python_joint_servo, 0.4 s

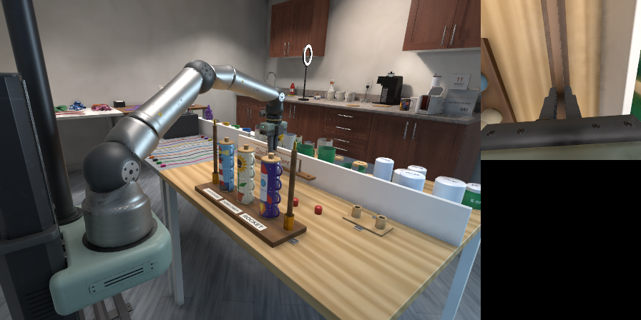R joints -30 55 -32 58 27 73 93, 689 181 143, 0 0 -100, 100 -2 0, 11. Torso joints 498. Base. Camera -58 -618 455, 56 77 -31, 81 -58 1
arm.servo_j([-0.527, 0.963, -0.554, 1.016, 0.472, 1.273, 1.631])
arm.gripper.move(0.011)
torso.move(0.498)
base.move(0.000, 0.000, 0.000)

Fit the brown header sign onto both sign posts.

arm.servo_j([-0.611, 0.694, -0.606, 1.313, 0.390, 1.253, 1.577])
arm.gripper.move(0.000)
